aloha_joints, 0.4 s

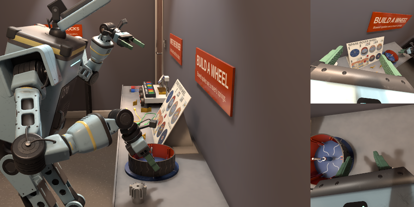R joints 33 55 -22 121 -135 74 25, 480 -326 100, 53 12 -84, 24 -97 2, 65. L joints 27 59 48 131 -85 86 3, 382 400 444, 80 -43 -42, -48 -88 0, 110. Torso joints 466. Camera 496 -1443 630, -1 96 -27, 100 1 0
[0.465, 1.038, 0.832, 2.286, -1.488, 1.501, 0.060, 1.00, 0.579, 0.968, -0.380, 2.117, -2.365, 1.285, 0.431, 0.59, 0.466]

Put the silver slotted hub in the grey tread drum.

[0.466, 1.040, 0.832, 2.286, -1.488, 1.501, 0.061, 1.00, 0.214, 1.076, -0.127, 2.215, -2.525, 1.151, 0.692, 0.71, 0.466]
